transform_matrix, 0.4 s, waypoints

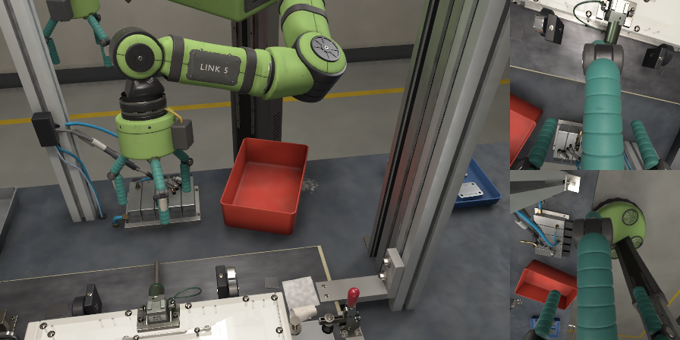R 413 2 249, 0 0 -100, 0 -100 0, 102. L 556 321 159, 20 21 -96, 98 -6 19, 102. Camera 876 752 671, -60 -46 -65, -60 80 -1
right matrix: 1.000 0.000 0.000 0.413 0.000 -1.000 0.000 0.002 0.000 0.000 -1.000 0.249; gripper: 0.102
left matrix: 0.020 0.979 0.203 0.556 0.976 -0.063 0.209 0.321 0.217 0.194 -0.957 0.159; gripper: 0.102

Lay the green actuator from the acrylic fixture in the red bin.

right matrix: 1.000 0.000 -0.001 0.413 0.000 -1.000 -0.001 0.002 -0.001 0.001 -1.000 0.248
left matrix: 0.025 0.977 0.212 0.634 0.977 -0.069 0.203 0.382 0.213 0.202 -0.956 0.122; gripper: 0.063
